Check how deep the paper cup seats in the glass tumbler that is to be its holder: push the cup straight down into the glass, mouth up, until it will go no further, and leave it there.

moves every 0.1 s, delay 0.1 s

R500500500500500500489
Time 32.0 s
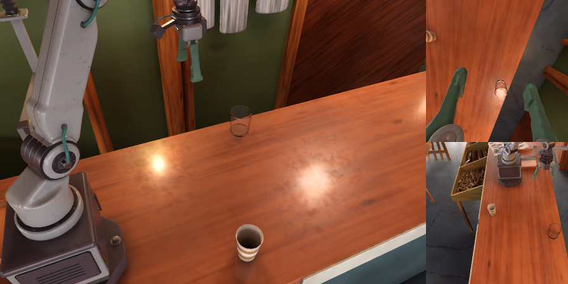C543 R485598431500600500461500592100

R502501497501499499500
R504503491503497498481
R508507480504498496500
R514511469505501496487
R518515460505504495500
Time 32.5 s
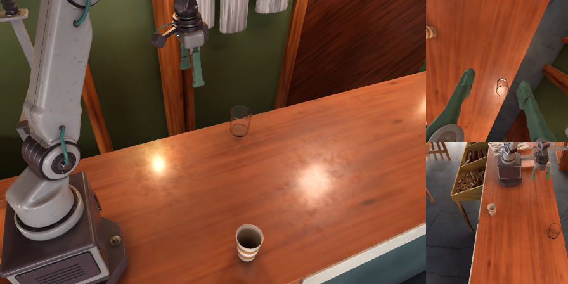C543 R488601425505600505459497591073

R520517454504505495487
R520518452503506494500
R521518452502507494487
R521519453502507494500
R521520453502508494487
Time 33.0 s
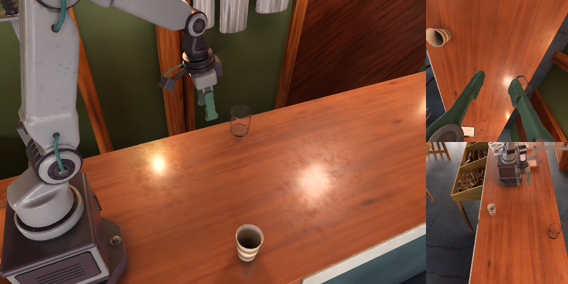C543 R499610400515598511469494595043

R520521453501508493500
R520522453500508493487
R520524454500508493500
R520526455499507493490
R519529457499507493500
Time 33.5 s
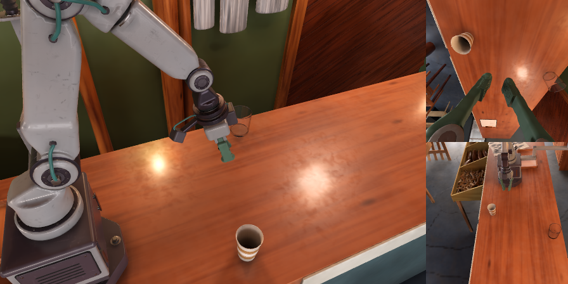C543 R511623375529595511482494598017

R519531458499507493500
R518535460498506493500
R516539463497504493500
R513541470498503494500
R510542476498502496500
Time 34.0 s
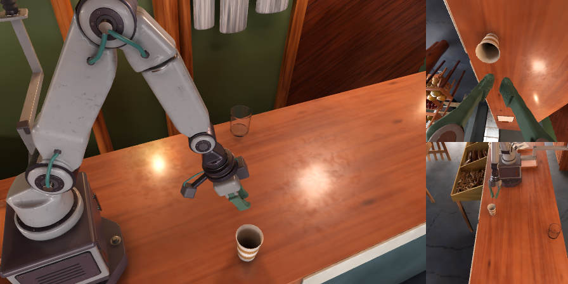C543 R520642354542591505492498600012

R506536486498502498500
R503525494
R501513499
R500505500
hold
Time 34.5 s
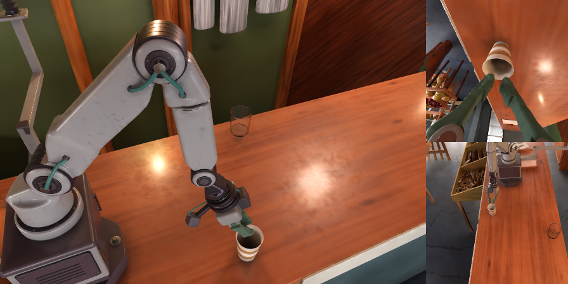C543 R522656349544590502494500600012

hold
R503504500
R506508500
R507515501
R508520501
R505520500
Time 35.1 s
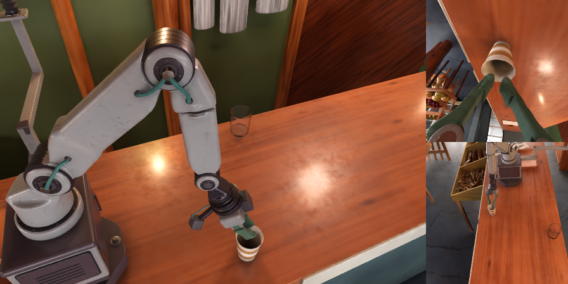C543 R524659349544590502494500600012

R502516500
R500513500
R500510500500500500512
R500505500
hold
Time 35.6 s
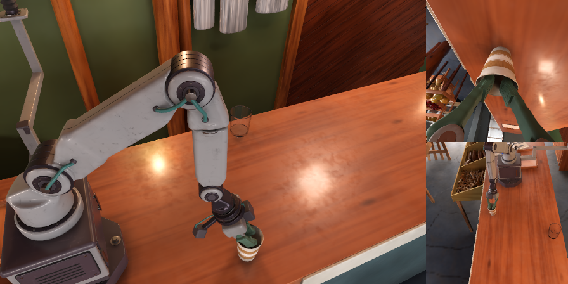C543 R526668349544590502494500600012

hold
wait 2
R500493500
R500484502
R500472506500498500500
R501462513500496500500
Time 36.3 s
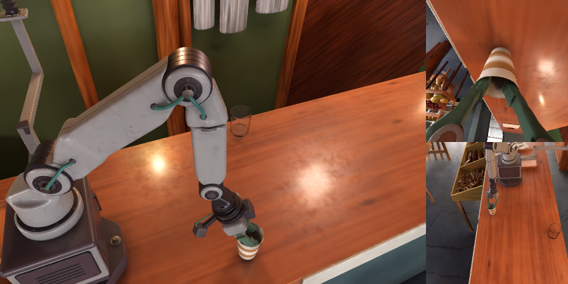C543 R526665349544590502494500600022

R501459526500493500500
R501463537500490500500
R502470546501488500500
R502477551501487500500
R501483555500487500500
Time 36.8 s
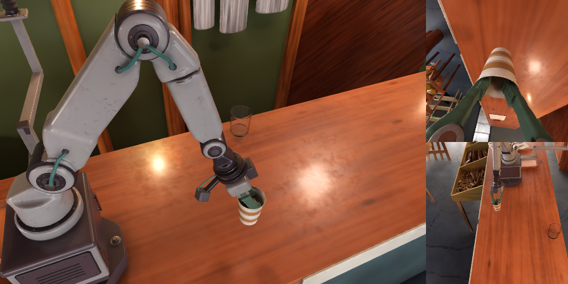C543 R526645365543590509479500598022

R501487557500487500500
R501490558500487500500
R500492559500487500500
R500494560501487500500
R500496559501488499500
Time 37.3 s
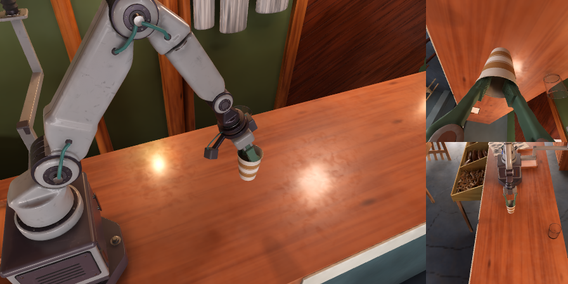C543 R527638394539590518456501590022

R500497558501489499500
R501497558501490500500
R501498558501490500500
R501499558501490500500
R502500557501491500500
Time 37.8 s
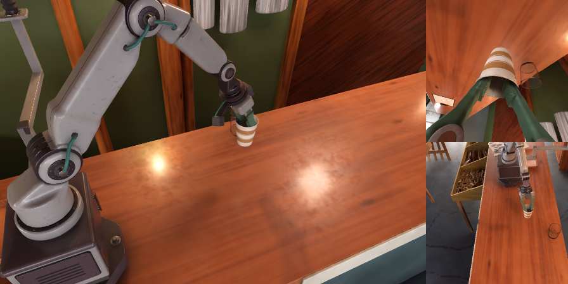C543 R527636426535590526439500579022

R502501556501492500500
R501502556501492500500
R501503553500493500500
R502504546500494500500
R502505540501495500500
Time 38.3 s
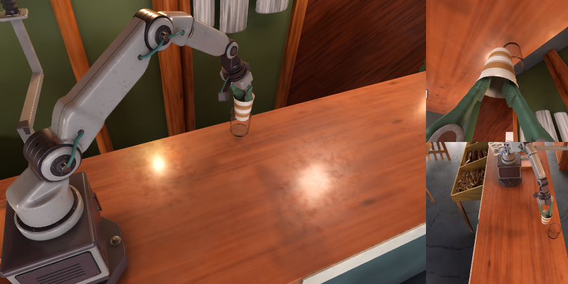C543 R527636456530590531428500569022

R502506533501496499500
R501506525501497499500
R501505516
R501503508
hold
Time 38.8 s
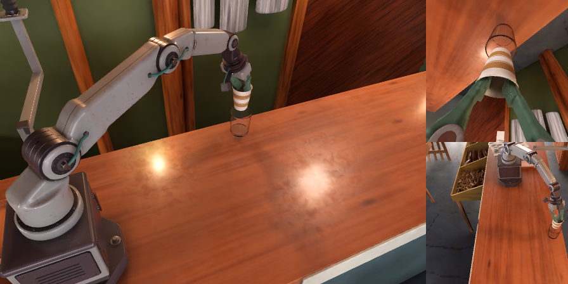C543 R527639472528590533423500564022

hold
hold
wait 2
R501499500
hold
hold
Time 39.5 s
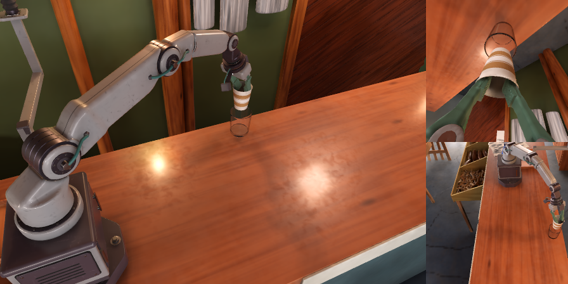C543 R528639473529590534423500564022

R501504499
R501509499
R501516499
R501523499
R501529499
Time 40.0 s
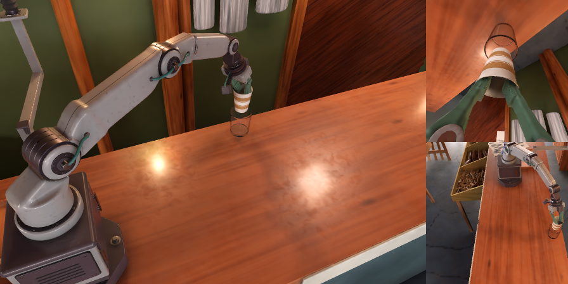C543 R528643472529590534423500564022

R501530499
R500528500
R500526500
R500521500
R500515500
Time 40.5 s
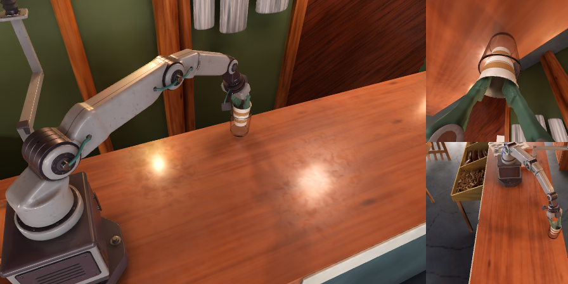C543 R528658472529590534423500564022

R500511500
R500509500
R500507500
R500506500
hold
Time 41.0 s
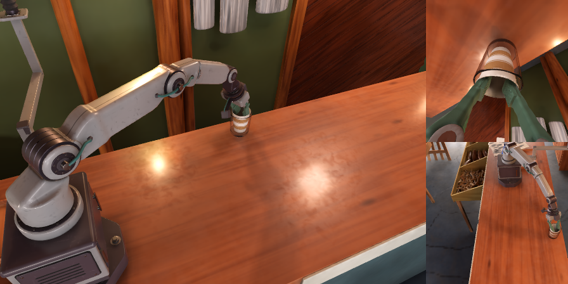C543 R528664472529590534423500564022

hold
R499503500500500501490
hold
hold
hold
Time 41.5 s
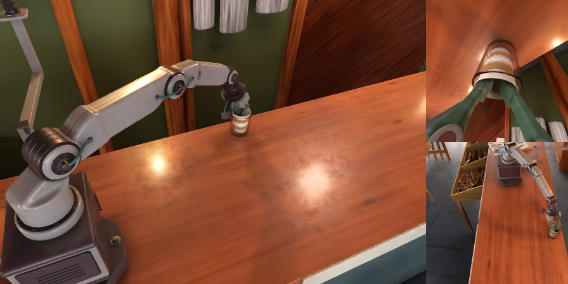C543 R528665472528590534423500564012

hold
R500495499
R500489499
R499479498
R496470496500500500540
R492462492500500500540
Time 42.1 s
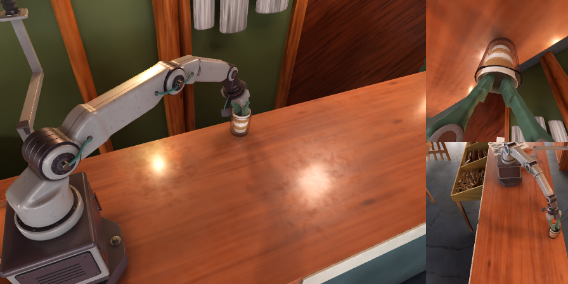C543 R528661472528590534423500564012

R489459487499500500540
R488462485499500500540
R488470486500500500540
R491480490500500500535
R494489493
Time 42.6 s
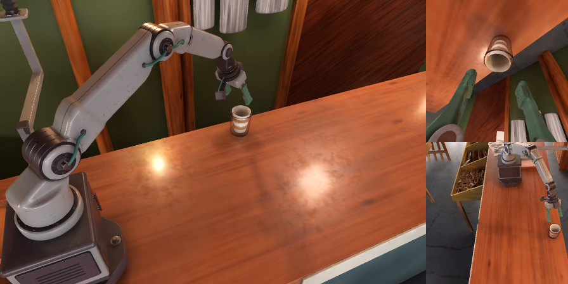C543 R523641465529589534423500564080

R497495497
hold
hold
hold
hold
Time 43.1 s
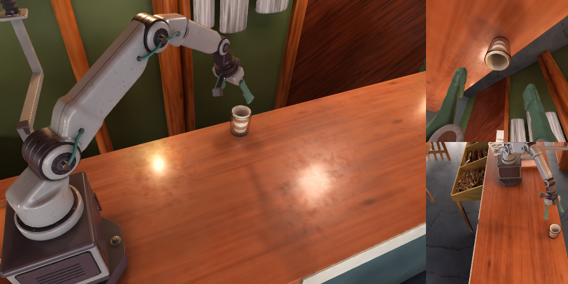C543 R521638464529590534423500564100

hold
hold
hold
hold
hold
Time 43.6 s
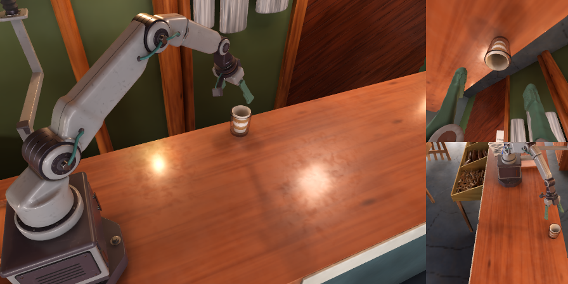C543 R521638464529590534423500564100

done
